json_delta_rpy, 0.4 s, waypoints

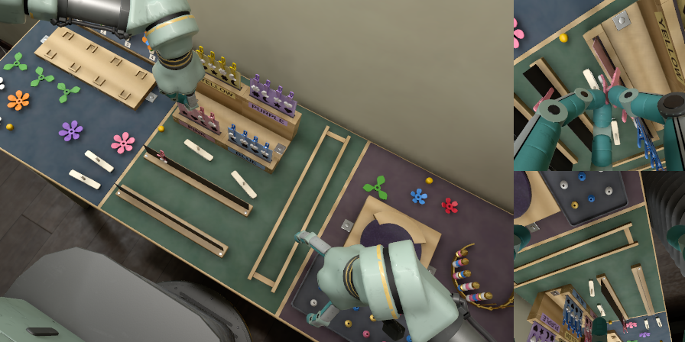R 365 -219 199, 6 17 -98, -62 78 9, 135, tips 0 -76 146, 65 37 147, -65 38 146. L 541 194 148, 0 3 -100, 100 1 0, 2, tips 0 18 144, 4 1 145, -6 0 145. Base. Camera 224 -139 897, 32 16 -93, 51 -86 3

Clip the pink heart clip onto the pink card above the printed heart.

{"right": {"position": {"x": -0.4, "y": 0.5, "z": 0.3}, "thumb": {"thumb_x": 0.0, "thumb_y": -0.4, "thumb_z": 0.0}, "index": {"index_x": 0.3, "index_y": 0.1, "index_z": -0.1}, "middle": {"middle_x": -0.1, "middle_y": 0.1, "middle_z": 0.1}}, "left": {"position": {"x": 1.3, "y": -0.5, "z": -26.9}, "rotation": {"roll": -0.5, "pitch": 0.0, "yaw": 0.0}, "grip": 0.18, "thumb": {"thumb_x": 0.0, "thumb_y": -20.3, "thumb_z": -10.7}, "index": {"index_x": -31.7, "index_y": 14.9, "index_z": -29.7}, "middle": {"middle_x": 30.0, "middle_y": 13.4, "middle_z": -25.7}}, "base": {"forward": 0.7, "left": 0.0, "turn_left": 0.0}}
